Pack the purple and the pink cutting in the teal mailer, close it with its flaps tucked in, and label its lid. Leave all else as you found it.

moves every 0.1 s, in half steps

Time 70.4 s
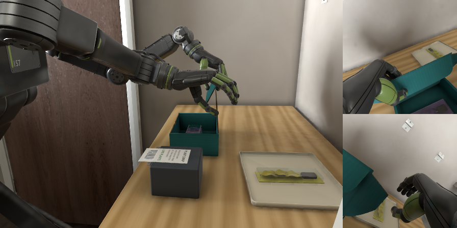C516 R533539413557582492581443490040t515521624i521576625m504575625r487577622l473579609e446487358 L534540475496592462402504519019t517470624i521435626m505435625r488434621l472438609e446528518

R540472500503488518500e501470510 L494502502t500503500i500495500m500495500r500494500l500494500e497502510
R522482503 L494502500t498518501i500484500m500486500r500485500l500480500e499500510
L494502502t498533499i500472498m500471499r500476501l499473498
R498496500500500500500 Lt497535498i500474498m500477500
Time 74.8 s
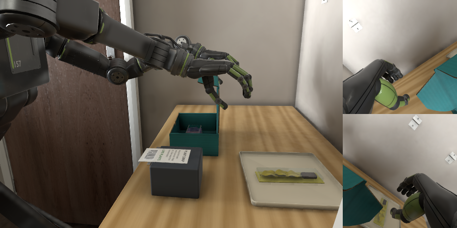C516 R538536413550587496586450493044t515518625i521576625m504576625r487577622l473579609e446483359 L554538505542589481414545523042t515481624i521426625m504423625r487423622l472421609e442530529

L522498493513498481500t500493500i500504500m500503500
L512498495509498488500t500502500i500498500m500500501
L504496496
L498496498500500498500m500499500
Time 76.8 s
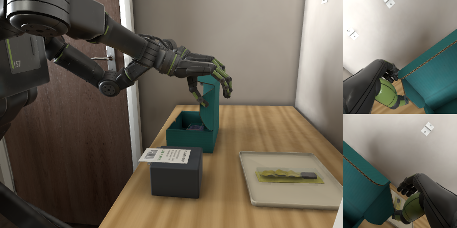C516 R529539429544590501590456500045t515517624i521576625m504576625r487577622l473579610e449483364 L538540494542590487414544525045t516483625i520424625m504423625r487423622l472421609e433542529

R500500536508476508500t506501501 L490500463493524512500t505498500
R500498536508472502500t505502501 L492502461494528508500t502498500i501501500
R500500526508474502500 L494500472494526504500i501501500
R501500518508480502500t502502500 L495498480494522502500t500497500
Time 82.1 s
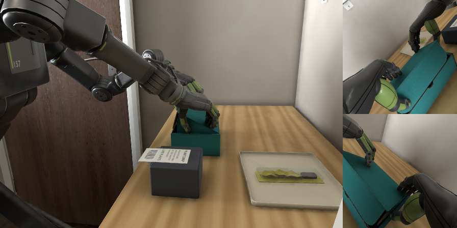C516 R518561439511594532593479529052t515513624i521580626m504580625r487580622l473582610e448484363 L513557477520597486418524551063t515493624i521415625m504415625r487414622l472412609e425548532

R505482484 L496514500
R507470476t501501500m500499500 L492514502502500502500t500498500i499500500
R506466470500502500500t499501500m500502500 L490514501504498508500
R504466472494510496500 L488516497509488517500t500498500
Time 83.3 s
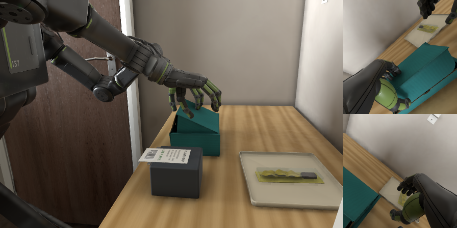C516 R519545424533594509594466502050t515514624i521580626m504579625r487580622l473582610e445477358 L510557474509600497404509526067t515492624i521411625m504409625r487414622l472412609e431547523

Li500511501m500514501
Lm500515501
Li501512501m500516501
hold
Li501512500m500517500
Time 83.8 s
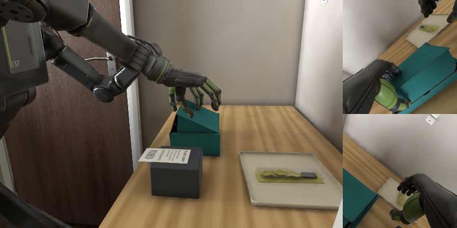C516 R519545424534594508594466501050t515514624i521580626m504579625r487580622l473582610e445477359 L511557474510599497404510526066t515492624i521413626m504410625r487414622l472412609e430547523

R504502502 Li501512500m500517500
R506502502 Li501512500m500518500
Li501512500m500518500
Li501512500m500519499
Li501513500
Lm500520499
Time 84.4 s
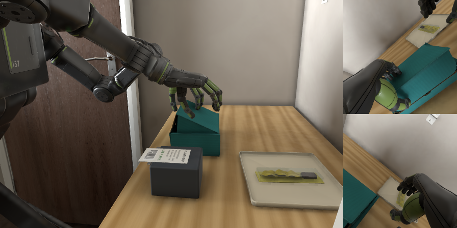C516 R520545424534594508594466501050t515514624i521580626m504579625r487580622l473582610e445477359 L511557474510599497404510526064t515492624i521414625m504411625r487414622l472412609e431547523

L482552505505502522500
L486542505505508520500m500521499
L488530507505512516500
L490520507503512512500
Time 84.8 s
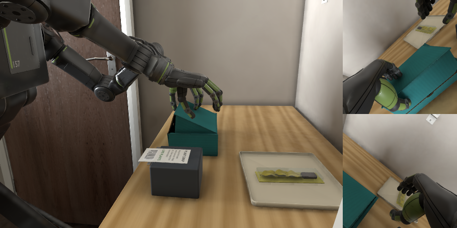C516 R520545424534594508594466501050t515514624i521580626m504579625r487580622l473582610e445477359 L511557474509600497405509531058t516493624i521421626m504420625r487414622l472412609e431547524

L494512508502512506500
R498498502 L499506510500516500500i501503500m500510499
L503504512496522492500t498495500i501500500m500506499
L505504514493528488500t496494500i500497500m501503499
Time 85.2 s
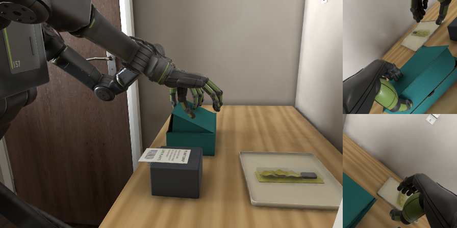C516 R520545424534594508594466502050t515514624i521580626m504579625r487580622l473582610e445477359 L512557475513599494411515543056t518495624i522424626m504426625r487414622l472412609e430547527

L505504514493534488500t496493500i499493500m501501499
L507506514495534490500t496493501i499492500m501499500
L507506512494532492500m500497500
L505506510494528496500t495495500m500496500
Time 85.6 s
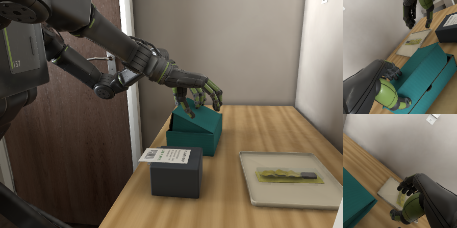C516 R520545424534594508594466502050t515514624i521580626m504579625r487580622l473582610e445477359 L514557477518597485425523562057t516491625i521416626m504421625r487414622l472412609e428546533

L504504508496522496500m500496500
L502502504498512498500m500496500
Lt497499500
Lt497500500m501498500
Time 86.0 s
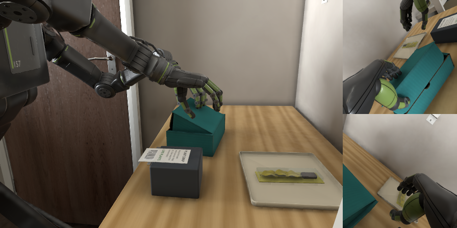C516 R520546424534594508594466502050t515514624i521580626m504579625r487580622l473582610e445477359 L515558478517597483430524567059t514489625i521414626m504416625r487414622l472412609e428545534

Lm500498500
L498500500500502498500t500497500m500501500r500506500l500506500
L500498500498504498500t502492499i500503500m500503500
L502496502496506496500
L502496500494508494500i500504500m500502500r500502500
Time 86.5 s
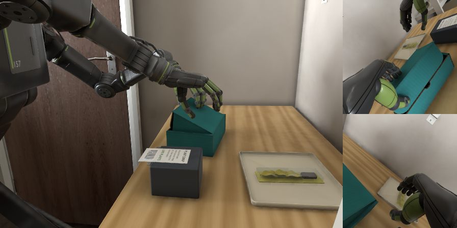C516 R520545424534594508594466502050t515514624i521580626m504579625r487580622l473582610e445477359 L515557478519596481432527568056t515486624i521415626m504417625r487420622l472418609e428545534

L500498500496508494500i500506500m500503500r500502500l500502500
Lt500495500m500503500r500503500
Lt499495500i500506500m500503500l500502500
Lt499494500m500503500r500502500l500502500
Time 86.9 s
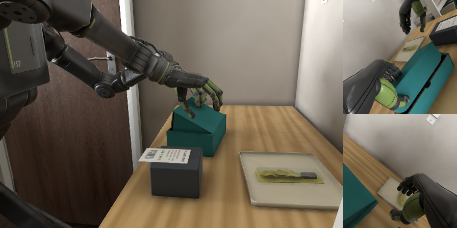C516 R520545424534594508594466502050t515514624i521580626m504579625r487580622l473582610e445477359 L515557478521595479435530570052t515485624i521417626m504419625r487423622l472420609e428545535

hold
Lt499494499r500501500
L498500500l500501500
L498502500498500498500t498497500i500503500
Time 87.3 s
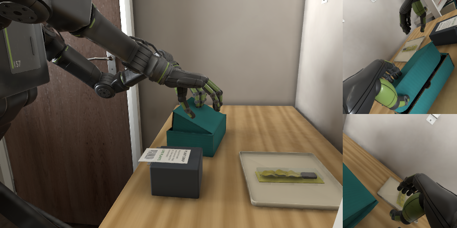C516 R520545424534594508594466501050t515514624i521580626m504579625r487580622l473582610e445477359 L515557478521595479435530570051t515484624i521417626m504419625r488424622l472422609e428545535

L494508500496500492500t498499500m500502500
L492514502497502488500t499500500i500502500
L492516504497502486500m500501500
L492514502497500488500
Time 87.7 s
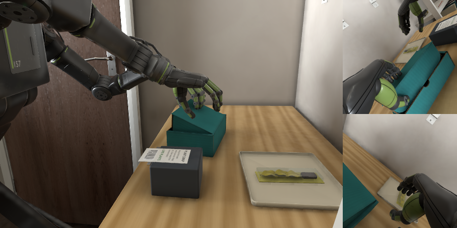C516 R520545424534594508594466502050t515514624i521580626m504579625r487580622l473582610e445477359 L515559478528593476438537569052t515485624i521417626m504420625r488424622l472422609e423548536

Li501501500
L498502500t500499500
Lm500501500
hold
L498500502500500504500t499499500i500501500
